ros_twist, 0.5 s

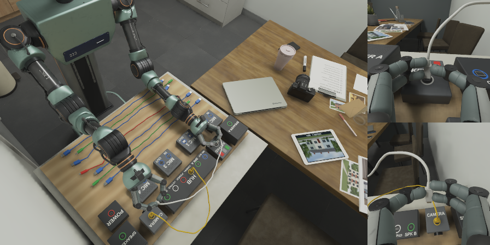R 865 -219 239, 90 0 -43, -1 -100 0, 6, tips 0 -12 129, 12 9 129, -12 12 130. L 809 182 62, 99 9 -10, 9 -100 0, 5, tips 0 11 130, 12 -10 131, -12 -13 130. Base. Camera 1006 -330 1006, -34 42 -84, 69 72 8

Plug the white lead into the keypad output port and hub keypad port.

right_twist: {linear: {x: 0.000, y: 0.000, z: 0.000}, angular: {x: 0.00, y: 0.00, z: 0.00}}
right_gripper: {position: 0.000}
right_thumb: {thumb_x: 0.000, thumb_y: 0.000, thumb_z: 0.000}
right_index: {index_x: 0.000, index_y: 0.000, index_z: 0.000}
right_middle: {middle_x: 0.000, middle_y: 0.000, middle_z: 0.000}
left_twist: {linear: {x: -0.003, y: -0.001, z: -0.028}, angular: {x: -0.01, y: 0.04, z: 0.02}}
left_gripper: {position: 0.000}
left_thumb: {thumb_x: 0.000, thumb_y: 0.000, thumb_z: 0.000}
left_index: {index_x: 0.000, index_y: 0.000, index_z: 0.000}
left_middle: {middle_x: 0.000, middle_y: 0.000, middle_z: 0.000}
cmd_vel: {linear: {x: 0.000, y: 0.000}, angular: {z: 0.000}}
